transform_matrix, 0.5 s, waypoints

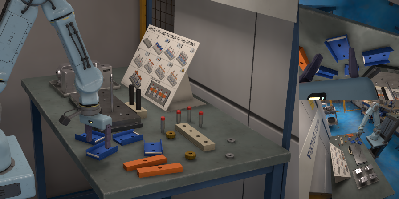R 380 -43 54, 0 0 -100, -46 89 0, 69. Base. Camera -53 -1456 707, 39 86 -33, 91 -41 0
matrix: -0.886 -0.465 -0.002 0.380 -0.465 0.886 0.000 -0.043 0.002 0.001 -1.000 0.054; gripper: 0.069
base: 0.000 0.000 0.000

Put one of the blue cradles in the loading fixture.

matrix: -0.883 -0.469 0.006 0.377 -0.469 0.883 0.001 -0.045 -0.006 -0.002 -1.000 0.014
